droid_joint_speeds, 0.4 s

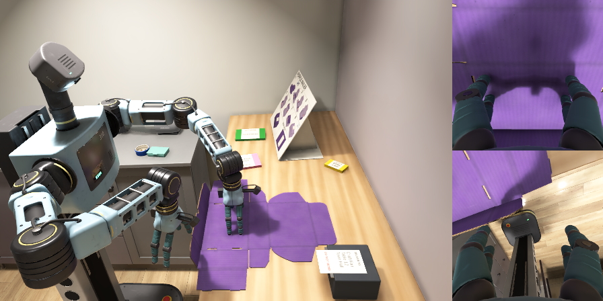R joints 104 58 -106 126 -82 83 -7, 364 -186 949, -7 2 -100, -29 -96 0, 112, tips 19 -66 131, 19 66 131, -19 66 131, -19 -66 131. L joints 88 10 -104 69 -87 76 -30, 524 16 865, 1 0 -100, 2 -100 0, 112, tips 19 66 131, 19 -66 131, -19 -65 132, -19 66 132. Torso joints 684. Base. Camera 643 -847 1643, -13 85 -51, 99 9 -9

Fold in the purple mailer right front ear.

[-0.20, 0.23, -0.18, 0.07, -0.47, -0.15, -0.61, 0.00, 0.000, 0.000, 0.000, 0.000, 0.000, 0.000, 0.000, 0.000, 0.000, 0.000, 0.000, 0.000, 0.00, 0.00, 0.00, 0.00, 0.00, 0.00, 0.00, 0.00, 0.000, 0.000, 0.000, 0.000, 0.000, 0.000, 0.000, -0.002, -0.003, 0.000, 0.003, 0.001, 0.000, 0.000, 0.000, 0.000]
